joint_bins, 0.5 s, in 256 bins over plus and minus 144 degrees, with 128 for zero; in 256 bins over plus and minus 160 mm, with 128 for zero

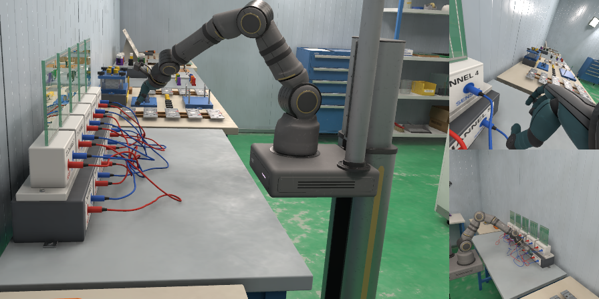R joints -7 28 -38 102 -35 19 111, 531 -280 131, 50 -5 -87, -4 -100 3, 28, tips 15 11 90, 13 66 91, 5 36 62. Torso joints 537. Base. Camera 505 1411 439, -16 -95 -26, -99 15 5

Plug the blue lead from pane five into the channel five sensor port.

140 109 133 142 152 122 84 82 128 129 129 128 128 128 128 128 128 128 128 128 128
